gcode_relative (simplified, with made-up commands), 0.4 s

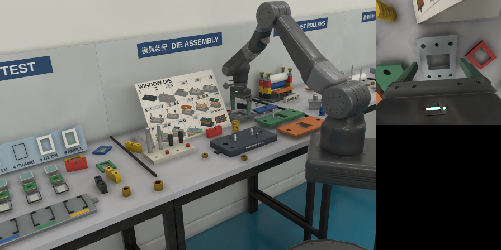R 522 -385 49, 0 1 -100, 81 -58 0, 108. Base. Camera 127 1200 600, 38 -86 -35, -92 -38 -7

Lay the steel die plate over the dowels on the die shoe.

G91 G1 X-0.5 Y0.7 Z-17.1
